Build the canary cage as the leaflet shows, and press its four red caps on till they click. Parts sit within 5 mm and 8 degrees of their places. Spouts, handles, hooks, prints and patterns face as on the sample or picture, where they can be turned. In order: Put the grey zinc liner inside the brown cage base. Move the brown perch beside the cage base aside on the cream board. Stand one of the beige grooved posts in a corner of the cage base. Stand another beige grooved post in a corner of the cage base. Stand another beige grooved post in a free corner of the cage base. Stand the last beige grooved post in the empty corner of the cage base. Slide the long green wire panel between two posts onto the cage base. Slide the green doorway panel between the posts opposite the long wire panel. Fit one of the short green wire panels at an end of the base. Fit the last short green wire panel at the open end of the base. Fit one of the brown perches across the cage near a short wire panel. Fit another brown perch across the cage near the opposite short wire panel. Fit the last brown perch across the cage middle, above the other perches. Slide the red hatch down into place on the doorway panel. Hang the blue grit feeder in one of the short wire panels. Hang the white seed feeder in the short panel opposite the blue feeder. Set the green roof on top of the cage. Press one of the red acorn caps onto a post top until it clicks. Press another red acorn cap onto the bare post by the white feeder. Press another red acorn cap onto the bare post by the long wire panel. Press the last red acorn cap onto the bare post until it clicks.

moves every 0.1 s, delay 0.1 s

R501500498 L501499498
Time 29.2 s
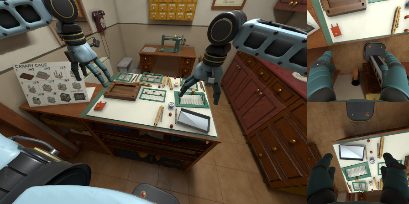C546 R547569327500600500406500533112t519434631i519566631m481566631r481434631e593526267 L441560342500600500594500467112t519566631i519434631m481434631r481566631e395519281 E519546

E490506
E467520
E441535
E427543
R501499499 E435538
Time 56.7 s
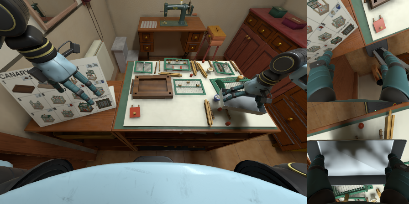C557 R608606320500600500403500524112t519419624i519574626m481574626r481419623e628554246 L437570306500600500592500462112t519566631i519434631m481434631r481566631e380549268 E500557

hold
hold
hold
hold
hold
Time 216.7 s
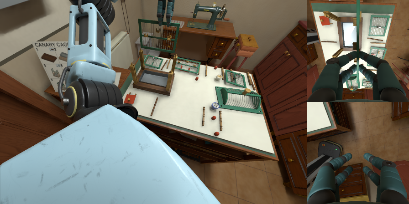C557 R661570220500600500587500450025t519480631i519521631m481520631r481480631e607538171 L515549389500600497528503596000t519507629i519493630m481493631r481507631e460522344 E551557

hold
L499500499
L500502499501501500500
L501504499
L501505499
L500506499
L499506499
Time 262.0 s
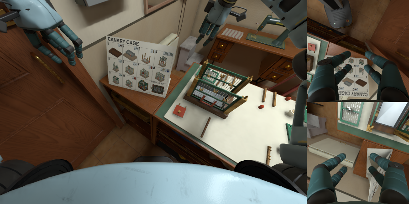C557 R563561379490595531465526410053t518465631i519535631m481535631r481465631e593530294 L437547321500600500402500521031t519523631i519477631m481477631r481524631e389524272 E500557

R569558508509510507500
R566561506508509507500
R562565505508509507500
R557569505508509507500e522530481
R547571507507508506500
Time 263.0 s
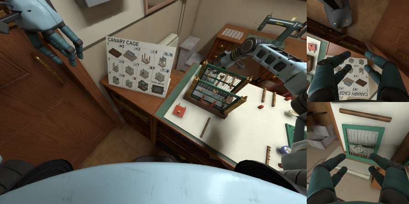C557 R601609387484586549444533424053t518465631i519535631m481535631r481465631e611554283 L437547321500600500402500521031t519523631i519477631m481477631r481524631e388525272 E500557

R499509503
R499505501
hold
hold
hold
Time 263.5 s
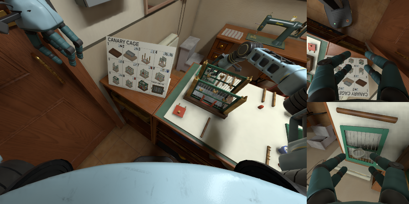C557 R601613388484585549443533425053t518465631i519535631m481535631r481465631e609556285 L437547321500600500402500521031t519523631i519477631m481477631r481524631e388525272 E500557

R499499499
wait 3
R499499499
R498498499
R497498499
hold
R499499499
hold
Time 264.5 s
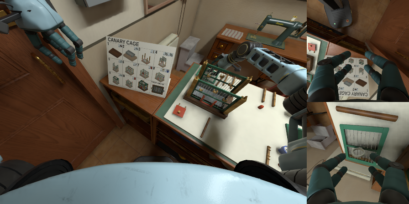C557 R600613389484585550443533425053t518465631i519535631m481535631r481465631e609556285 L437547321500600500402500521031t519523631i519477631m481477631r481524631e388525272 E500557

hold
hold
R496506504
R494513509500500499500
R493518512
R494518511
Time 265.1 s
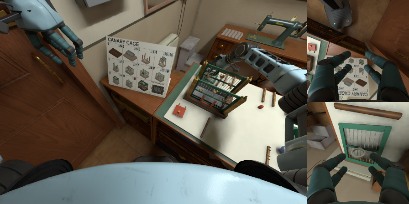C557 R599615391485586549443533425053t518465631i519535631m481535631r481465631e607557287 L437547321500600500402500521031t519523631i519477631m481477631r481524631e388525272 E500557

R496514508
R498509504
R499504501
hold
R499500499
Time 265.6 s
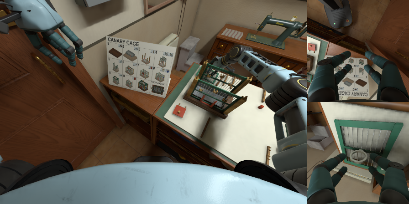C557 R598620393485586549443533425053t518465631i519535631m481535631r481465631e602560290 L437547321500600500402500521031t519523631i519477631m481477631r481524631e388525272 E500557

hold
Rt500512500i500488500m500488500r500512500
hold
Rt500512500i500488500m500488500r500512500
Rt500505500i500495500m500495500r500505500
Rt500503499i500495499m500497499r500504499
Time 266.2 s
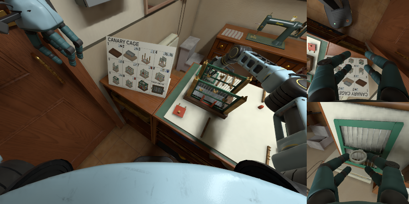C557 R598620394485586549443534425035t518475631i519527631m481523631r481477631e602560291 L437547321500600500402500521031t519523631i519477631m481477631r481524631e388525272 E500557

Rt500506498i500489497m500493497r500507497
Rt500508497i500486495m500490496r500510496
Ri500487496m500492497
R500496498t500510498i500484496m500493498r500508498
R500491498i500485496r500504499
R500484498
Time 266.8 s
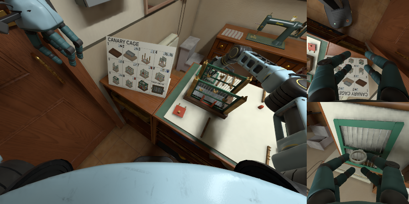C557 R598620394485586549443534425034t518476631i519526631m481514628r481487628e602560290 L437547321500600500402500521031t519523631i519477631m481477631r481524631e388525272 E500557

R499477499
R499477499
hold
hold
R500496498
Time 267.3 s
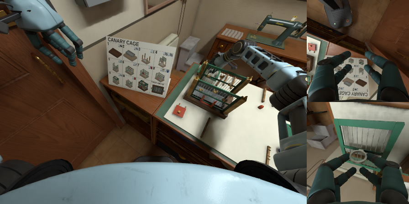C557 R598614394485586549443534425034t518476631i519526631m481511627r481489627e603557290 L437547321500600500402500521031t519523631i519477631m481477631r481524631e388525272 E500557

hold
hold
hold
R500497499e498495501 L500498499
R500491499e499490502 L500492499e502494502
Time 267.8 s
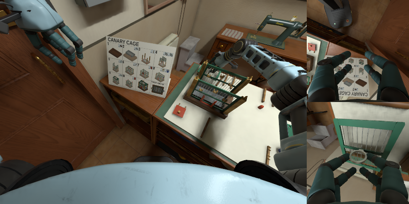C557 R598613393485586549443534425034t518476631i519526631m481511627r481489627e604557290 L437547321500600500402500521031t519523631i519477631m481477631r481524631e388525272 E500557

R500483499e499483501 L500484499e502486502
R499473498e499477501 L500474498e502477502
R499471498e499474501 L500471498e501474502
R499469498e499473501 L499469498e501472502
R499471498e498473502 L499471499e501472502
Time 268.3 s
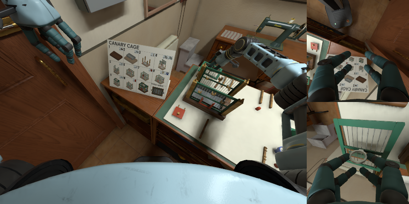C557 R598611394485586550443534425034t518476631i519526631m481511627r481489627e604556290 L437545321500600500402500521031t519523631i519477631m481477631r481524631e389525272 E500557

R499471499e498473501 L499472499e501471501
R499472499e498474501 L500473499e501472501
R500473499e498474501 L500474498e501473501
R500474498e498475501 L500475498e500475501
R500475498e498475501 L500476498e500475501
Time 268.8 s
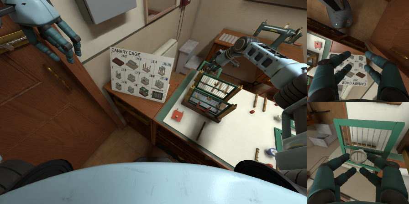C557 R598610394485586550443534425034t518476631i519526631m481511627r481489627e604555290 L437545321500600500402500521031t519523631i519477631m481477631r481524631e389524272 E500557

R500479498e498477502 L500479499e499476501
R499486498e497484502 Le499483501
L499493499
hold
R500498499
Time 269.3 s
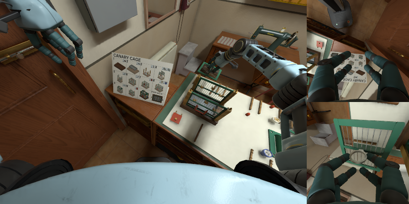C557 R598613393485586549443534425034t518476631i519526631m481511627r481489627e604556290 L437547321500600500402500520031t519523631i519477631m481477631r481524631e389525272 E500557

hold
hold
hold
B500499496
B498494484
B496488467
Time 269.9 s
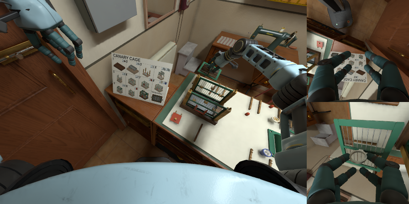C557 R598612393485586549443534425034t518476631i519526631m481511627r481489627e604555290 L437547321500600500402500521031t519523631i519477631m481477631r481524631e389524271 E500557

R503499498501500500500 B494483451
R506500497 B493480441
B492478437
B493479440
B494482449
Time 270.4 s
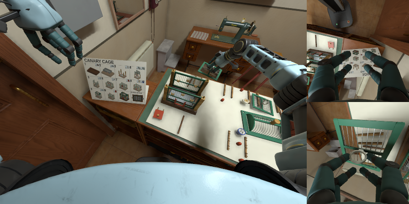C557 R598613393485585550443534425034t518476631i519526631m481511627r481489627e600555292 L437547321500600500402500521031t519523631i519477631m481477631r481524631e385524269 E500557

B495487463
B497494481
B500497489
B501493481
B500486463
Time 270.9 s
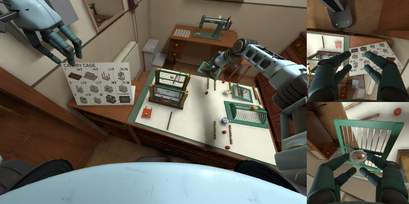C557 R598612394485585550444534425034t518476631i519526631m481511627r481489627e603555291 L437547321500600500402500520031t519523631i519477631m481477631r481524631e388525271 E500557

B499481447
B499478438
B499477436
L500499497 B499478441
B499482452
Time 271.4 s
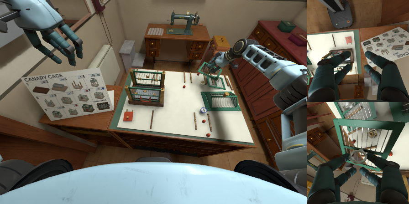C557 R598613393485585550443534425034t518476631i519526631m481511627r481489627e600555291 L437547321499600500402499521031t519523631i519477631m481477631r481524631e385524269 E500557

B500489468
B500495485
hold
hold
hold
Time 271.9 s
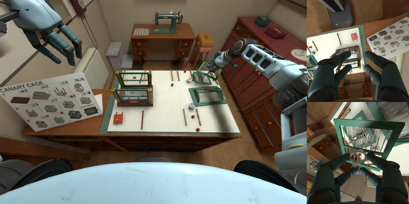C557 R598612394485585550444534425034t518476631i519526631m481511627r481489627e604555289 L437547321500600500402500520031t519523631i519477631m481477631r481524631e388525272 E500557

hold
hold
R491490498505502499500 L514495508501498498500t500495500i500505500m500504500r500495500
R478482498511504498500 L527492519501497496500
R464478497517505499500 L544497531501495492500t500498500i500502500m500501500r500498500
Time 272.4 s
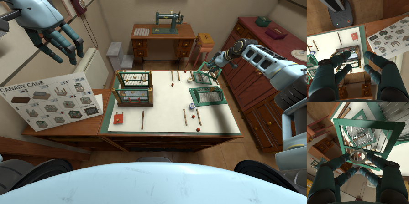C557 R597611394487584552443536426034t518476631i519526631m481511627r481489627e604555289 L439546323501600500402501520027t519521631i519478631m481478631r481522631e389524272 E500557

R454479495522503502500 L558507538501493490500t500494498i500510497m500511497r500490497
R443482491525500507500 L568519542501492488500t500499500i500501500m500501500r500499500e538496537
R433483487526496512500 L572528542500492487500t500494499i500508498m500509498r500492498e539501536
R424484481526491517500 L573535540500492487500t500502501i500497501m500497501r500503501
R419485475524487521500 L571539536500492486500i500497501
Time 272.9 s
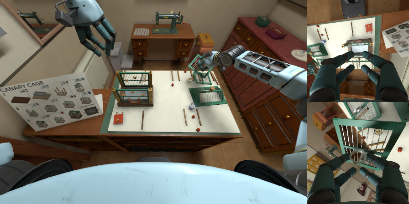C557 R577603392484564575439554442034t518476631i519526631m481511627r481489627e613553281 L463551338514599500402514511014t519516630i519485630m481485630r481515630e402521285 E500557

R417486469520482525500 L567541531499492487500
R417487464516479527500 L560541526499493488500r500502501
R420489459512476529500 L548536518499495490500e526517519
R423490455508473530500 L534530511500496493500e518513513
R426490451504471530500 L521521505500498495500e511509508
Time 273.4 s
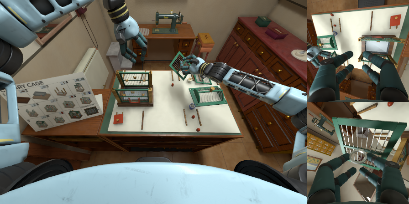C557 R545598380448533579436546439034t518476631i519526631m481511627r481489627e616563275 L487566349528596499404528501021t519518631i519482631m481482631r481518631e416527297 E500557

R429490447500469530500 L512514502
R434491444496468529500 L506509501500499498500
R440493444493468527500
R453494452492472522500
R466495462493477516500
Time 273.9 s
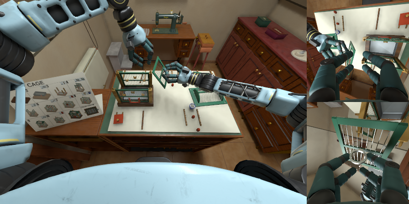C557 R515594357412504546455519413034t518476631i519526631m481511627r481489627e613563279 L492571351532595500405532499021t519518631i519482631m481482631r481519631e419530299 E500557

R478496474495484511500
R486498483497490507500
R492498490498494504500
R495499494
hold
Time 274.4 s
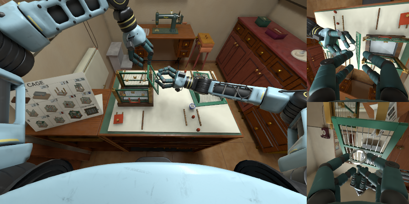C557 R509592350406497533467511406034t518476631i519526631m481511627r481489627e610562282 L492571351532595500405532499021t519518631i519482631m481482631r481519631e419530299 E500557

R498499498500499500500
hold
hold
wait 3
L498500498
hold
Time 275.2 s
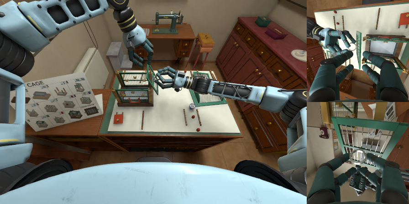C557 R509592350405497531468511406034t518476631i519526631m481511627r481489627e610562282 L492571351532595500405532499021t519518631i519482631m481482631r481519631e419530299 E500557

hold
hold
hold
L499508499499500497500
L499516500499501494500
L500523501498501492500
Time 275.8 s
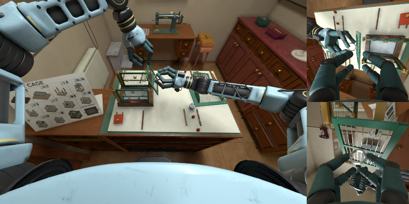C557 R509592350405497531468511406034t518476631i519526631m481511627r481489627e610562282 L492572351532595500405532499021t519518631i519482631m481482631r481519631e418530299 E500557

L501524501498501491500
L503524500
L504521498499500496500t500495500i500504500m500505500r500495500
L505516498
L504510498t500495500i500504500r500495500
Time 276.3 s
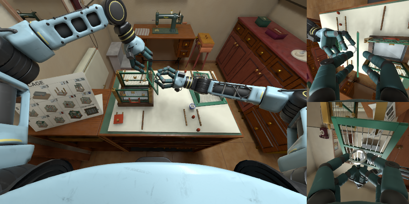C557 R509592350405497532468511406034t518476631i519526631m481511627r481489627e610562282 L493581351541591497409541499020t519518631i519482631m481482631r481518631e416537299 E500557

Lt500495500i500504500m500505500r500495500
Lt500495500i500504500m500505500r500495500
Lt500495500i500504500r500495500
Lt500495500i500504500m500505500r500495500
Lt500495500i500504500m500505500r500495500
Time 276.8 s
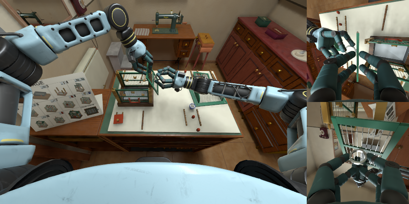C557 R509592350405497532468511406034t518476631i519526631m481511627r481489627e610562282 L494584351542591497409542499005t519510631i519488631m481490631r481510631e416538300 E500557

Lt500500499i500505500m500500499r500499500
Lt500493497i500510496m500511495r500490495
Lt500481489i500527483m500528482r500472482
Lt500471480i500539468m500541467r500460466
Lt500470478i500541464m500542463r500458463
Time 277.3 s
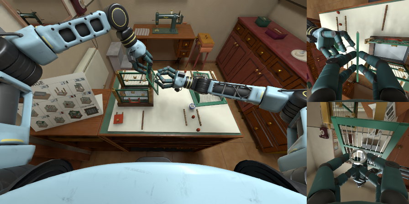C557 R509592350405497531468511406034t518476631i519526631m481511627r481489627e610562282 L494584351542591497409542499000t519507631i519491631m481492631r481507631e416538300 E500557

hold
hold
R501500498t500505499i500492499
R503500498t500499500i500499500
R507500497t500498500i500502500m500502500r500498500
R511500495t500496500i500504500m500505501r500495501
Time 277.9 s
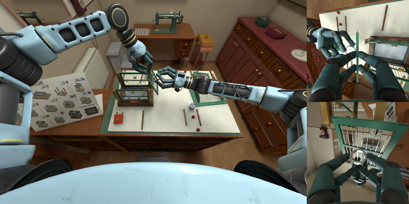C557 R509592350405497531468511406035t518475631i519527631m481511627r481489627e610562282 L494584351542591497409542499000t519506630i519492630m481492630r481506630e416538300 E500557

R519500492t500490499i500510499m500516502r500484502
R525500490t500491500i500511500m500519503r500481503
R531500488t500494500i500505500m500517503r500483503
R533501488m500511502r500489502
R525501490i500498500m500506501r500493501
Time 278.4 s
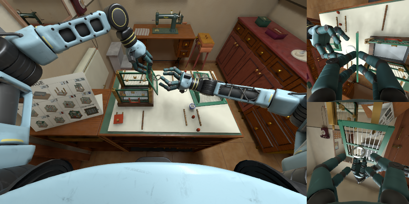C557 R517593347405497532468511406055t518465631i519537631m481528630r481472630e614561278 L494584351542591497409542499000t519506630i519492630m481492630r481506630e416538300 E500557

Rm500504500
hold
hold
Rm500501500
hold
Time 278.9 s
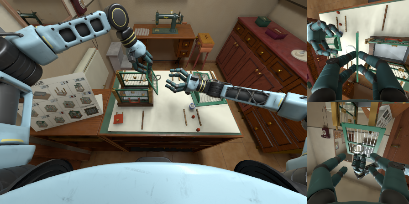C557 R523593345405497532468511406054t518465631i519535631m481534631r481466631e617560274 L494584351542591497409542499000t519506630i519492630m481492630r481506630e416538300 E500557

R501497499 L499497499500500501500
R510490499500499495500 L501487503501500506500
R521483500500498489500 L503476508501501512500t500472480i500541463e530478506
R537485501499497483500 L505464514502501519500
R552491502499496478500 L508458518503501523500
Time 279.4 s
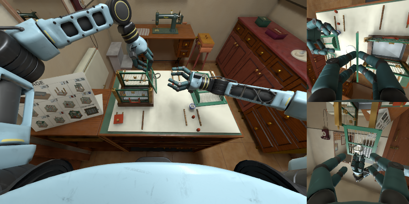C557 R527590345405503530470513405054t518465631i519535631m481535631r481466631e619557272 L495580353535594497406535500000t519506630i519492630m481492630r481506630e419536300 E500557

R566502503498495474500 L508464520503501525500
R576510503498494471500 L508476519503501525500
R581517504498493469500 L505494513503500519500
R584521504497493469500e503493493 L502507507502500512500
R584525504497492469500 L499512503502500507500
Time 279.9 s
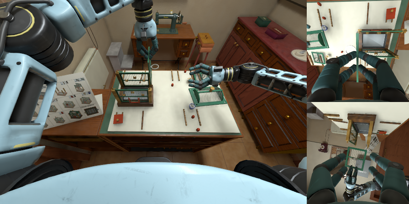C557 R553593346410536523483519403054t518465631i519535631m481535631r481466631e622547265 L496570361505600500400505502000t519506630i519492630m481492630r481506630e443527302 E500557

R583527504497492469500 L498512501
R583528504497491469500
R583529504496491469500 L499504499
R582530503495490470500
R578530503495490470500 L499501498
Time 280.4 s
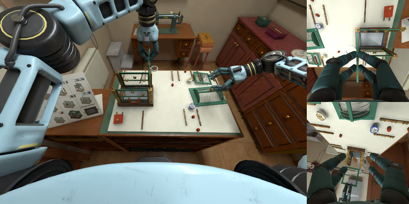C557 R587605348430570512502518402054t518465631i519535631m481535631r481466631e622545267 L496574362501600501400501502000t519506630i519492630m481492630r481506630e446528303 E500557

R568527502496490473500
R554522502496491478500e481508527
R534514500497494485500e487509519
R517507499
hold
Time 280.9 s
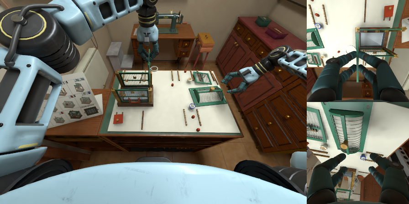C557 R611614349452588501517510402054t518465631i519535631m481535631r481466631e616547276 L496574361501600501400501502000t519506630i519492630m481492630r481506630e446528302 E500557

R501501498500499498500
hold
hold
hold
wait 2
R498499498 L498499498
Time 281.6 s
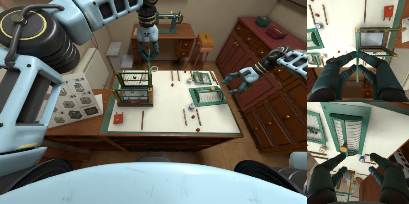C557 R612615349455589500519509402054t518465631i519535631m481535631r481466631e615547277 L496574361501600501400501502000t519506630i519492630m481492630r481506630e446529303 E500557

hold
hold
Lt500472481i500541462
hold
hold
L499501500499500500500
L500502502499499500500
L500502502
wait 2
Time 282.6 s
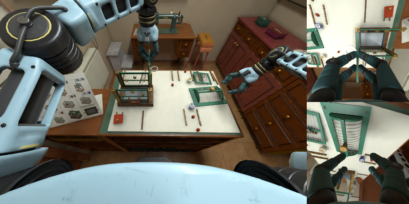C557 R612615349455589500519509402054t518465631i519535631m481535631r481466631e615547277 L497575362501600500400501501000t519506630i519492630m481492630r481506630e448529303 E500557

hold
L498499498
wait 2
L499501498500500499500
L499503499
L499505499
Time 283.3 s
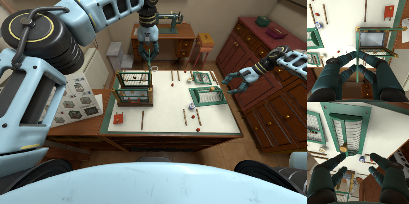C557 R612615349455589500519509402054t518465631i519535631m481535631r481466631e615547277 L497575363501600500400501501000t519506630i519492630m481492630r481506630e448529303 E500557

L498506499
L498507499
L498507498
L499507498
L499507498
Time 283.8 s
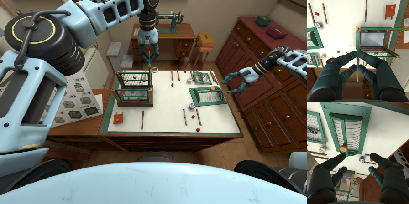C557 R612615349455589500519509402054t518465631i519535631m481535631r481466631e615547277 L497578363501600500400501501000t519506630i519492630m481492630r481506630e448531303 E500557

L499507498
L498507498
L498506498
L498506498
L498506498t500473482i500541461r500460464
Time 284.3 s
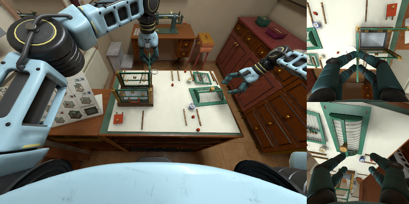C557 R612615349455589500519509402054t518465631i519535631m481535631r481466631e615547277 L497581363501600500400501501000t519506630i519492630m481492630r481506630e447532304 E500557

L498506498
L499505498
hold
hold
hold
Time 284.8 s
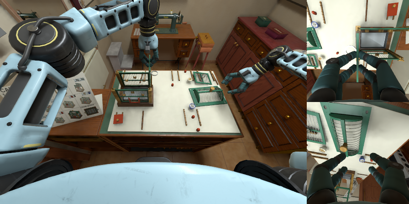C557 R612615349455589500519509402054t518465631i519535631m481535631r481466631e615547277 L497583363501600500400501501000t519506630i519492630m481492630r481506630e446533304 E500557

hold
L498512498e501504501
L498525498e499508502
L498535499
L498539499
L499540498
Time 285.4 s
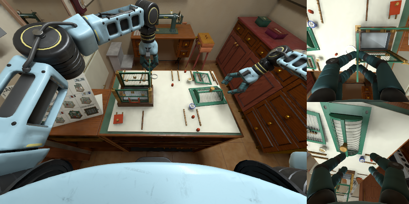C557 R612615349455589500519509402054t518465631i519535631m481535631r481466631e615548277 L497591363501600500400501501000t519506630i519492630m481492630r481506630e445535304 E500557

L499541498
L499541498
L499540498
L499537498
L499533498e504515500
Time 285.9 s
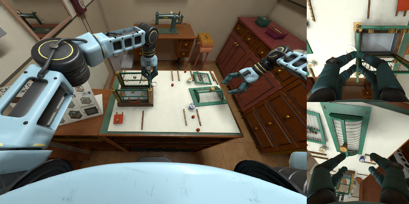C557 R612616349455589500519509402054t518465631i519535631m481535631r481466631e615548277 L497607363501600500400501501000t519506630i519492630m481492630r481506630e445543306 E500557

L499525498
L499517498
L499509498
hold
hold
